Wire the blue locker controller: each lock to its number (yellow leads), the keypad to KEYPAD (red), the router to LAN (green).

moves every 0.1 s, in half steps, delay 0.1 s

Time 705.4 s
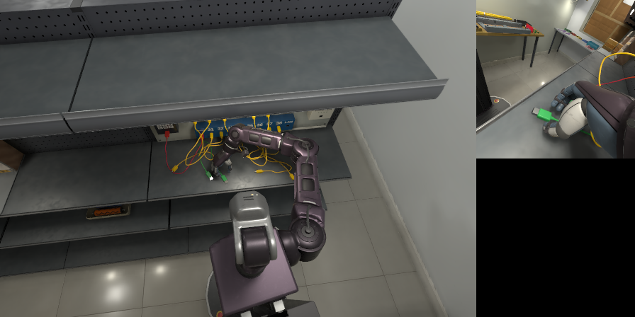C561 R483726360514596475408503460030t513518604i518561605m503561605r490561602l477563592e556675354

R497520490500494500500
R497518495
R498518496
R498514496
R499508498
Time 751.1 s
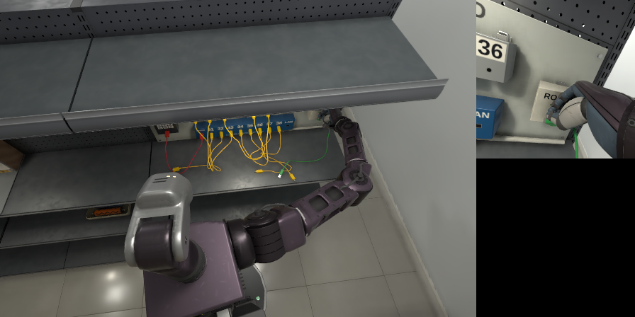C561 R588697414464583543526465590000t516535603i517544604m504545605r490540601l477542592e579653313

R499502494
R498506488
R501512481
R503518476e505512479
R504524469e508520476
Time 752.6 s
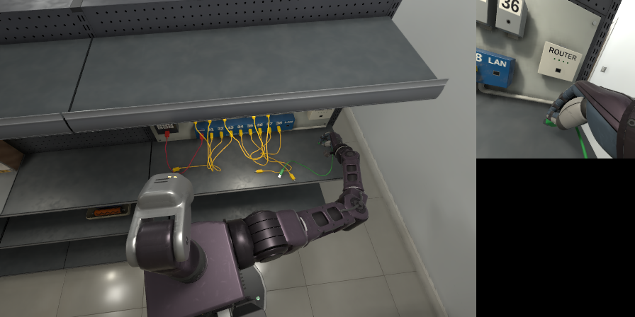C561 R593719396464583543526465590000t516536603i516544604m504545605r490540601l477542592e579669299

R510542472l500499500
R509538475i500492497
R509530477
R507522483
R504522487m500495498
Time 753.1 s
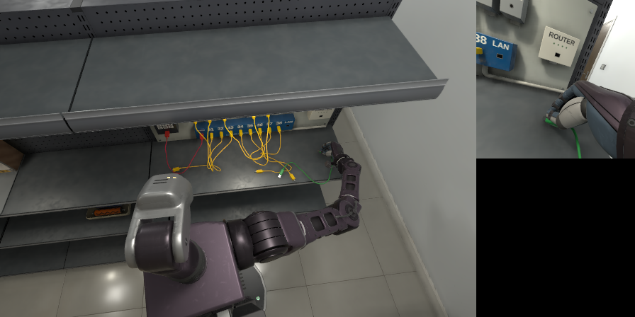C561 R596728390464583543526464590000t517536603i517544604m504543605r490541601l477541592e576676298

Rt497510496i500494498m500497499
Rt496504499i501497499m500499500r500501501
Rt496502500
Ri500497499
R498512501
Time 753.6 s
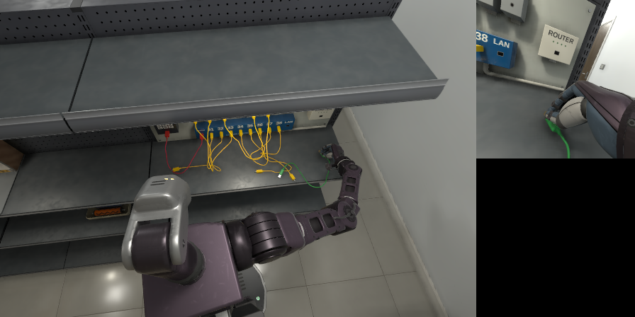C561 R596729389464582544526464589000t518534604i518544605m503544605r490541602l477541592e575677298

hold
hold
Rt495503499i500499500m500498500l500501500
Rt495497500i501505501m500503500r499506501l499506500
Rt494488500i501513501m500511500r500511500l498517501
Rt494484501i500516501m500515501r500514500l499518500
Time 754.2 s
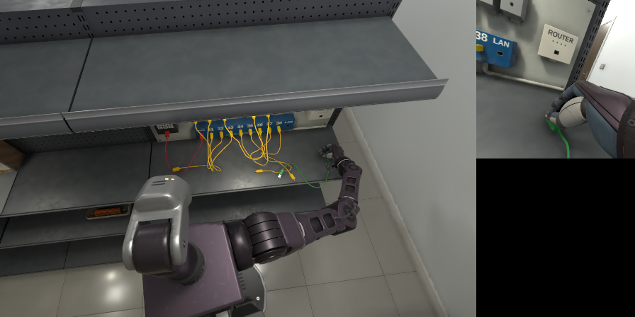C561 R597730389464582544526464590003t518532604i518548605m503549605r489546602l476547593e575677298

Rt494484501i500514500m500513500r500515500l501512500
Rt496488500i500507500m500508500r500510500l501506499
Rt499495500m500502500l501504499
Rt499496500
Rm500499500
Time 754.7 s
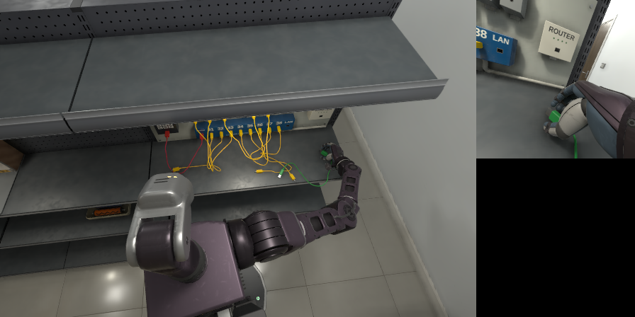C561 R597730389464583543526465590031t512518604i518561605m503561605r489561602l476561592e574677298

hold
hold
hold
R497498499
R497490499
R497482499t500499501
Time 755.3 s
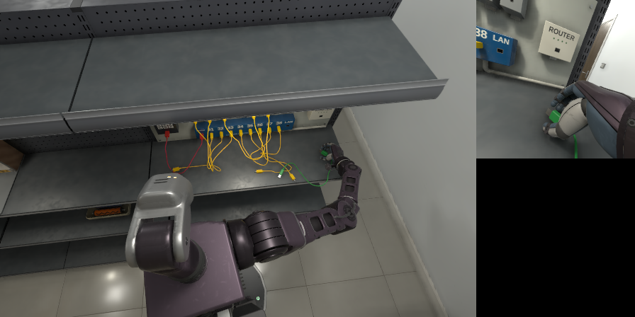C561 R597730389464583543526465590031t512517604i518561605m503561605r489561602l477563592e575677298

R497472499500502500500t500501500
R499468498497504499500
R501466497490508498500t500502500
R503470496484514499500
R503478496477520499500t500501500
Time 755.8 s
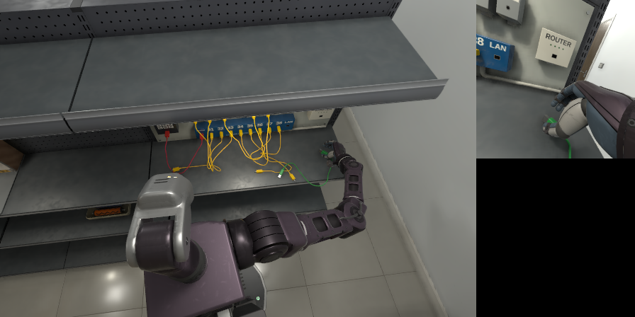C561 R597724389466585541530469590031t512517605i518561605m503561605r489561602l477563592e581668294

R500488496474522498500
R500494496476520497500
R501498497480518497500
R503500496485514497500
R504500495486512498500
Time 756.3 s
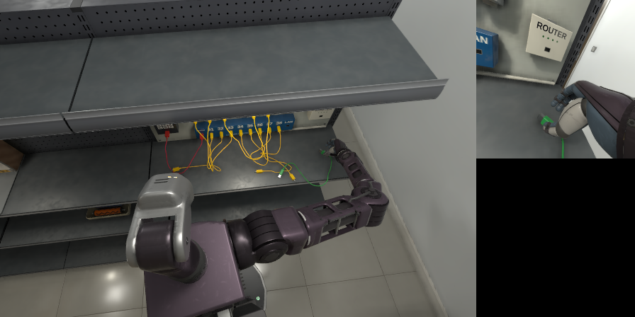C561 R598722388474592529545485588030t512518605i518561605m503561605r489561602l477563592e585648301

R504504491484512499500
R504506491481516499500
R505506493480518497500
R503504496485516497500
R500504496490510498500
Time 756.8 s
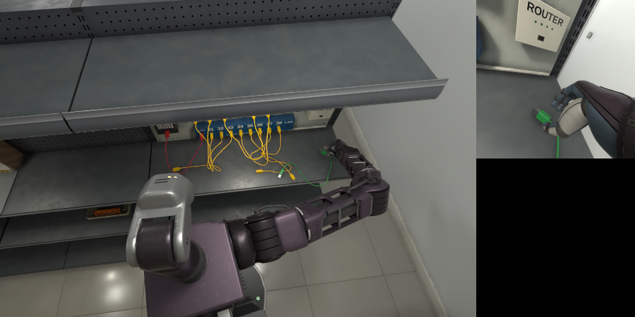C561 R601723386479596518555496583030t512518605i518561605m503561605r489561602l477563592e584645304

R498502496495506498500
hold
hold
hold
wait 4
R494500497
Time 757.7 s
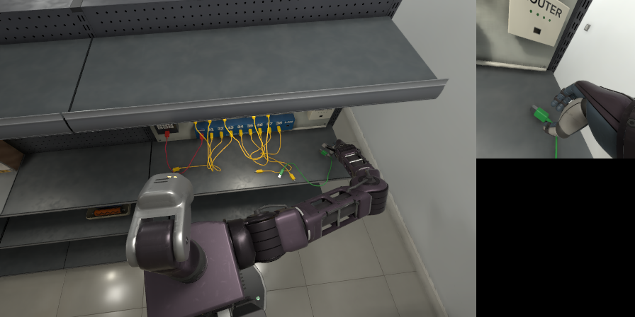C561 R602724386480597516558499581030t512518605i518561605m503561605r489561602l477563592e584646304

hold
hold
hold
B500498500
B499492500
B497485500
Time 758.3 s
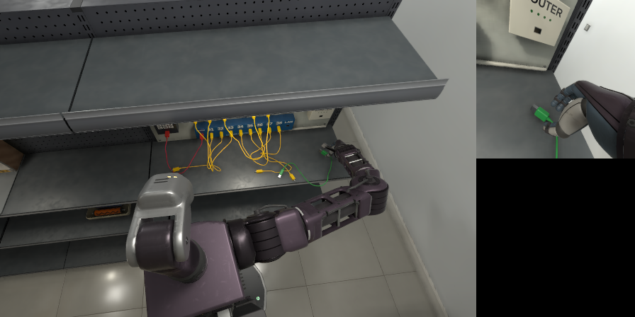C561 R601724386480597516558498581030t512518605i518561605m503561605r489561602l477563592e586646304

B496478500
B495471501
B495464501
B493459501
B493455500
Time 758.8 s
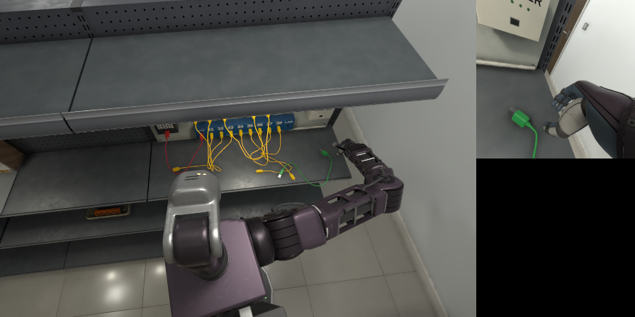C561 R614724387480597516558498581030t512518605i518561605m503561605r489561602l477563592e597646306

B492450500
B492447500
B491446501
B491444501
B491444501
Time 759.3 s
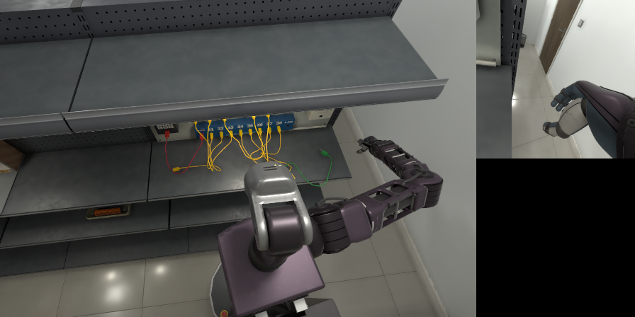C561 R640724391480597516558499582030t512518605i518561605m503561605r489561602l477563592e623646309

B491445501
B491447501
B492449501
B493453500
B493458500
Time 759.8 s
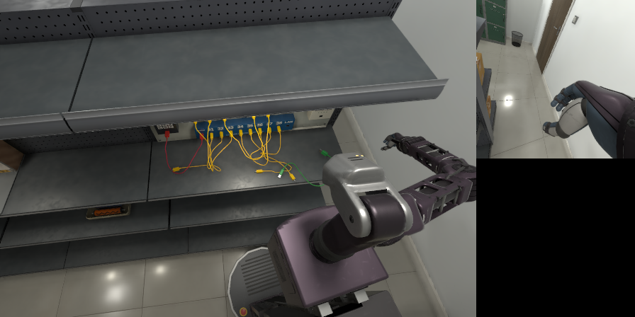C561 R672724395480597516558499582030t512518605i518561605m503561605r489561602l477563592e657645314

B494463500
B495469501
B496475501
B497483500
B498490500
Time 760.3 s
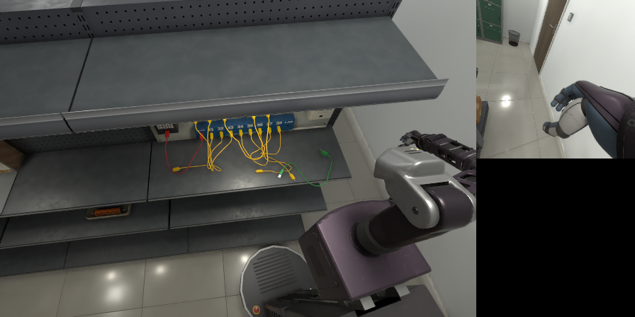C561 R689724398480597516557499582030t512518605i518561605m503561605r489561602l477563592e673645316

hold
hold
hold
hold
hold
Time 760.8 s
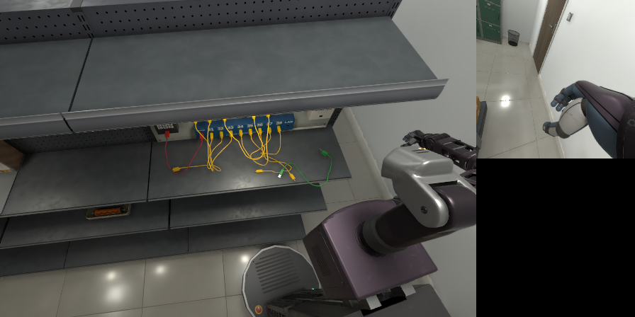C561 R689724398480597516557498582030t512518605i518561605m503561605r489561602l477563592e673645316

hold
hold
hold
R482496496t500501500i500498500m500499500r500499500l500499500
R469494492501502502500t500504499
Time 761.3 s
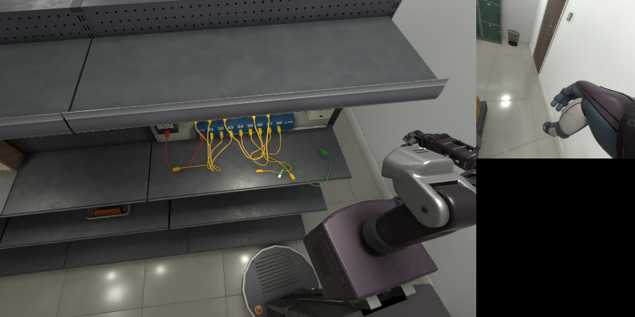C561 R690724398480597516557499582030t512518605i518561605m503561605r489561602l477563592e673646316

R449490488500504504500t500501500i500499500
R434488485498504505500m500499500
R414484482499506507500
R399484478500506509500
R391484478500506509500
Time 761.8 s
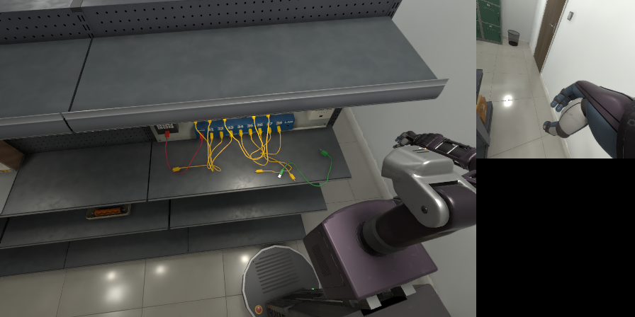C561 R677722395477596516560501580027t512519604i518559605m503559605r489560602l477562592e675640314

R392486479500506509500
R391488482498506510500
R391492485497506508500
R392496487498504505500
R390500487500504504500
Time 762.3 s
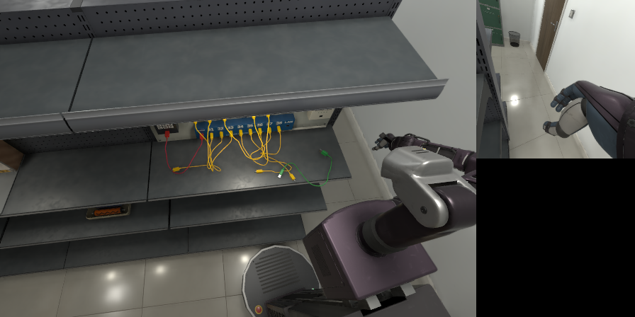C561 R647718390471594517564506576027t512519604i518559605m503559605r489560602l477562592e674642315

R392504491
R389508495
R390512496
R390514496
R402514499e456566536
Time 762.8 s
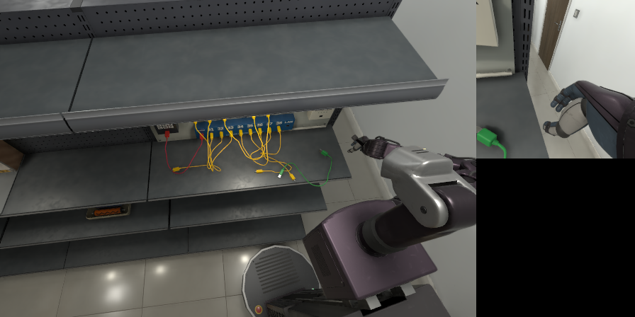C561 R620720388470594518565507575027t512519604i518559605m503559605r489560602l477562592e667660322

R416512499
R438508498
R458506497
R477504499
R490502498
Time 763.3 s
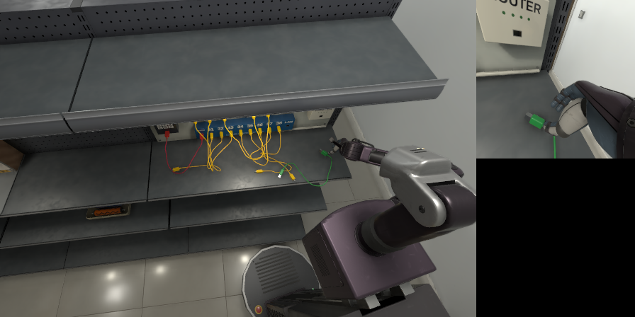C561 R603723388470594518565507575027t512519604i518559605m503559605r489560602l477562592e659669328

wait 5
R499500498
hold
hold
hold
Re503488505
Re504472516
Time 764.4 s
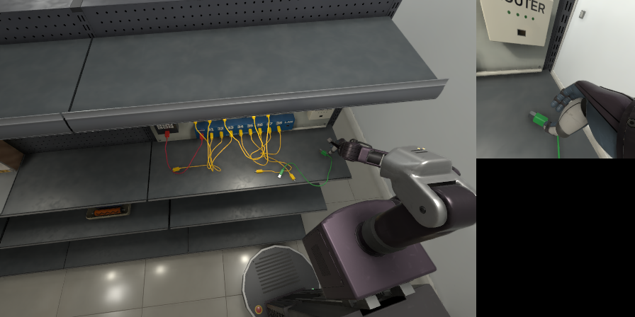C561 R603723388470594518565507575027t512519604i518559605m503559605r489560602l477562592e659670328

Re503460523
Re502456526
Re501458524
Re499460523
Re498462522
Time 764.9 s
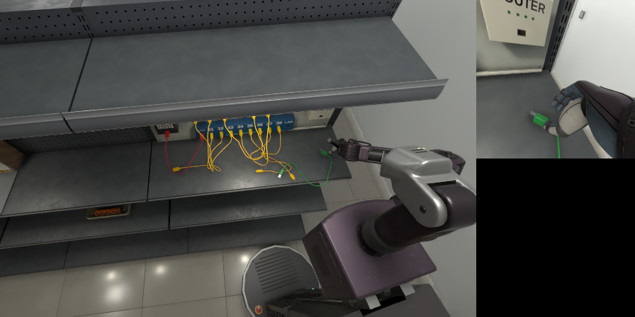C561 R603723388470594518565507575027t512519604i518559605m503559605r489560602l477562592e659659335

Re494460523
Re491464523
Re490466521
Re489464522
Re487462523
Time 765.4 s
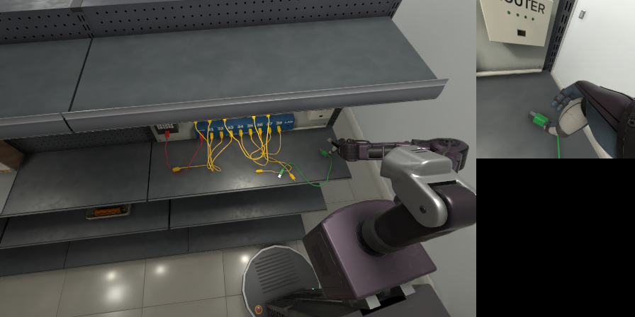C561 R603723388470594518565507575027t512519604i518559605m503559605r489560602l477562592e657652339

Re483460524
Re482458525
Re476454528
Re480464522
hold
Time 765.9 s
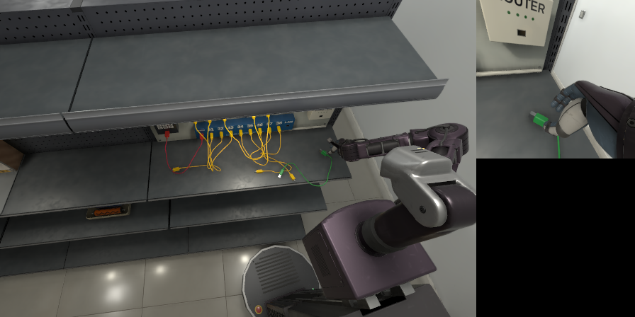C561 R603723388469593518565507576027t512519604i518559605m503559605r489560602l477562592e652640347

hold
hold
hold
R493508499501500497500m500501500
R489518501
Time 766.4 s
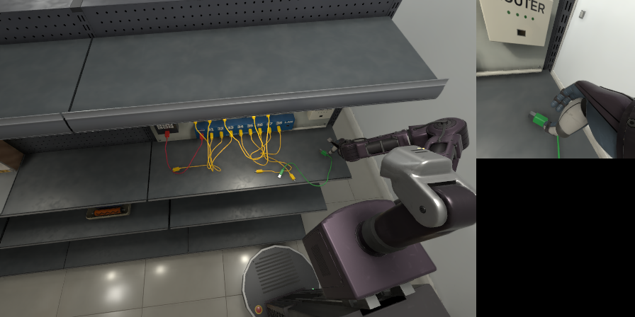C561 R603723388470594518565507575027t512519604i518559605m503559605r489560602l477562592e651640347

R486524503503500496500e487524509
R486526503e489528506
R487524500503502496500e488532504
R490520498
R493518499
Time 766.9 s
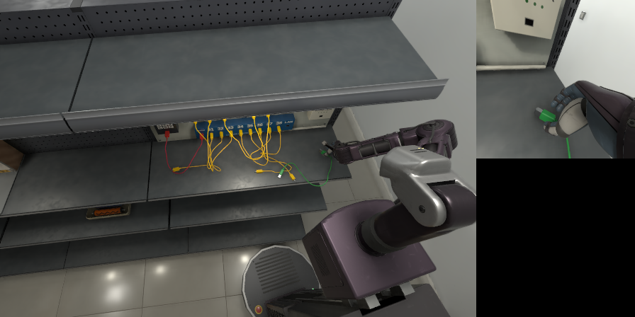C561 R600729389472594519566504575028t512519604i518559605m503560605r489560602l477562592e648645349

R494514501e497518499
R494508501e505520493
R497506499
hold
Rr500501501
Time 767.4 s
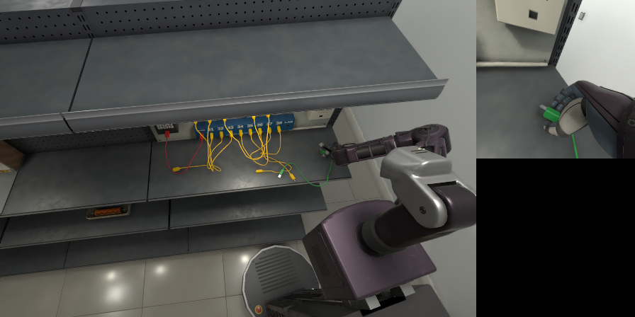C561 R599731389473594520566503575028t512519604i518559605m503560605r490559601l477562592e647649349

Rt500505500i500495500m500495500r500497501l500495500
hold
Rt500505500i500495500m500495500r500496501l500495500
Rt500504500i500494500m500495500r500496500l500495500
Rt500504500i500495500m500495500r499496500l500495500
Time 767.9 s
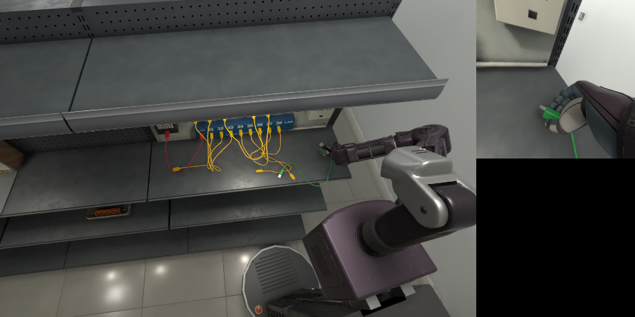C561 R600731389473594520566503575016t512525605i518554606m503554605r490557602l477556592e647649349

Rt500504500i500494500m500495500r499496500l500495500
Rt500505500i500494500m500494500r500496501l500495500
Rt501500500i500499500m500494500l500495500
Rt501504499i500497499m500499499r500491501l500494500
Rt501512496i499494497m500499498r499491500
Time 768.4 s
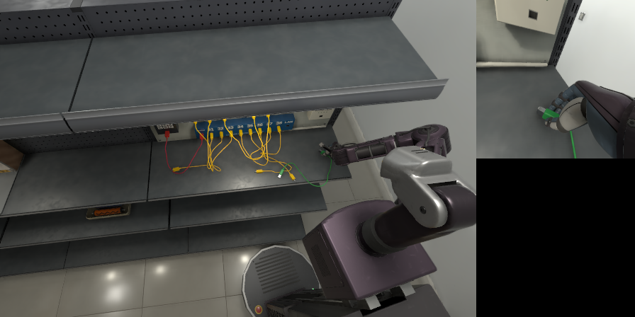C561 R600731389473594520566503575011t513525605i518549606m503548606r490551602l477548592e647649349

Rt501520493i499491496m500498498r499494501
Rt502520492i499490496m501495498r499500502
Rt502518493r500499500
Rr501498499
Rm500495498l500499500
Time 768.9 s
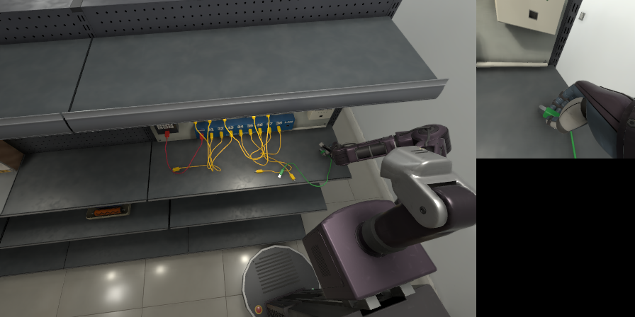C561 R599731389473594520566503575008t513529604i517549606m504549605r489544602l477545592e647649349

Rt501518494i500488496
hold
hold
hold
hold
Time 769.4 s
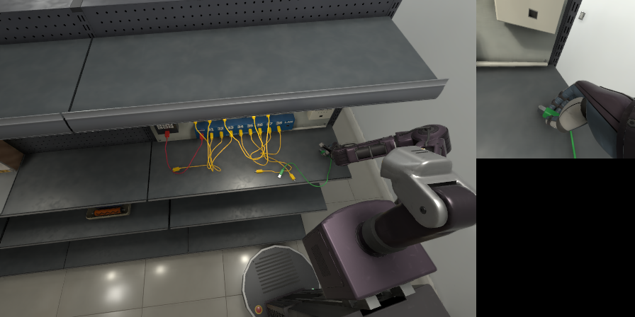C561 R599731389473594520566503575008t514528605i519549606m504549605r490544601l477544592e647649349

hold
hold
R496492497t501521491i498487495m500494497l500499500
R497478499t501522491r500499500e513496491
R496460502499500503500t501519493i498488496m500494498e521492484
R496450502496502505500t501516495i499489497m500495499r500499500
